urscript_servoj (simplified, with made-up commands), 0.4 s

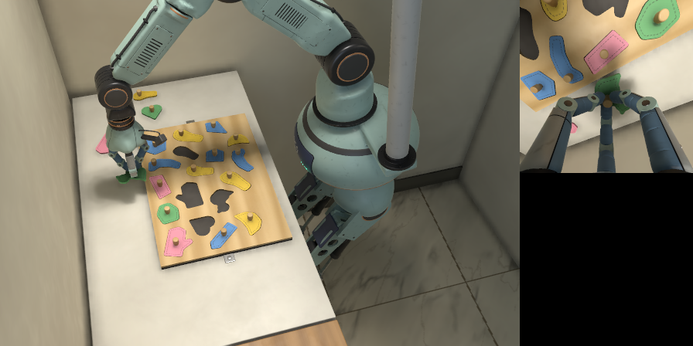R joints -2 33 96 0 43 -28, 509 22 71, 0 0 -100, 86 51 0, 8, tips 0 -11 146, 12 7 146, -10 6 146. Torso joints 268. Base. Camera 462 1026 1103, -18 -65 -74, -96 27 0
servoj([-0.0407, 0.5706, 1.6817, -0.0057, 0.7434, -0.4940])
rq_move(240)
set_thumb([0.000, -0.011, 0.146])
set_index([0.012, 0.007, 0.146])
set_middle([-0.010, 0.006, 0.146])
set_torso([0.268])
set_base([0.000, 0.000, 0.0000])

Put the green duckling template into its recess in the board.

servoj([-0.1949, 0.3849, 2.0534, -0.0500, 0.5715, -0.9994])
rq_move(255)
set_thumb([0.000, -0.001, 0.141])
set_index([0.000, 0.000, 0.139])
set_middle([0.003, -0.002, 0.139])
